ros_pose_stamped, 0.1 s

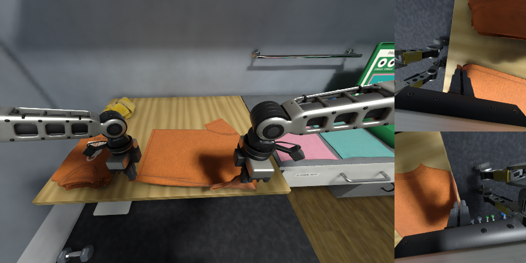R 320 -148 977, -4 1 -100, -100 2 4, 2. L 378 214 910, -17 0 -99, 99 -2 -17, 4. Base. Head -2 43. Camera 122 -3 1356, 73 -3 -69, -4 -100 0
right_pose: {position: {x: 0.3202, y: -0.1482, z: 0.9768}, orientation: {x: 0.699, y: -0.715, z: -0.016, w: 0.013}}
right_gripper: {position: 0.0024}
left_pose: {position: {x: 0.3780, y: 0.2142, z: 0.9100}, orientation: {x: -0.712, y: -0.698, z: 0.059, w: 0.061}}
left_gripper: {position: 0.0037}
base: {forward: 0.0000, left: 0.0000, turn_left: 0.000}
head: {pan: -0.036, tilt: 0.758}

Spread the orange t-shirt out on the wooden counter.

right_pose: {position: {x: 0.3585, y: -0.1502, z: 0.9875}, orientation: {x: 0.697, y: -0.717, z: -0.024, w: 0.023}}
right_gripper: {position: 0.0000}
left_pose: {position: {x: 0.3917, y: 0.2132, z: 0.9150}, orientation: {x: -0.712, y: -0.694, z: 0.073, w: 0.076}}
left_gripper: {position: 0.0000}
base: {forward: -0.0001, left: 0.0000, turn_left: 0.000}
